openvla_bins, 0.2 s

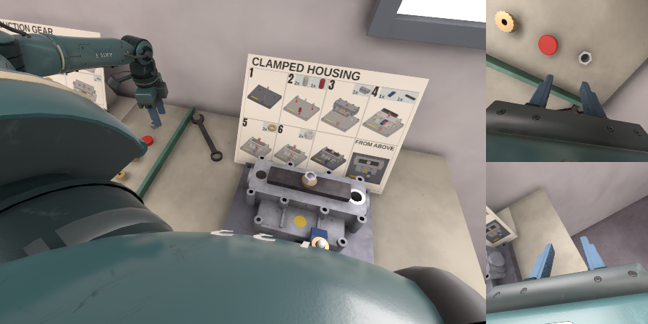R 494 167 334, 38 -3 93, 84 43 -33, 47. L -264 -144 747, 0 62 78, 0 -78 62, 48. Base. Head 38 52. Camera 1419, 0 -62 -79

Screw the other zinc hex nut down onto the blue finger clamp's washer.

128 128 128 128 128 128 108 113 122 137 129 99 91 110 128 128 128 128 128
